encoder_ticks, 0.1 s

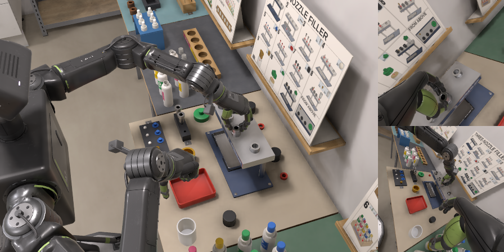R joints 101 63 -72 130 -86 76 -149, 372 -160 316, -1 -1 -100, 76 65 -1, 72, tips 15 3 125, 24 90 126, 6 90 126, -10 40 66, -22 39 59. L joints 87 25 -82 82 60 -69 46, 614 59 204, 1 0 -100, -97 25 -1, 19, tips 15 -29 124, 24 -63 125, 6 -62 125, -10 -43 56, -22 -42 51. Torso joints 381. Base. Camera 287 -735 1151, 15 66 -74, 96 -27 -5
3202,2766,1231,3530,1074,2914,348,72,15,3,125,24,90,126,6,90,126,-10,40,66,-22,39,59,3041,2329,1115,2979,2735,1266,2569,19,15,-29,124,24,-63,125,6,-62,125,-10,-43,56,-22,-42,51,381,0,0,2048

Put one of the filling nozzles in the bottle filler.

3202,2766,1231,3531,1074,2914,349,72,15,3,125,24,90,126,6,91,126,-10,40,66,-21,39,59,3041,2329,1115,2979,2735,1265,2569,4,15,-33,123,23,-60,125,6,-60,125,-10,-43,56,-21,-41,52,381,0,0,2048
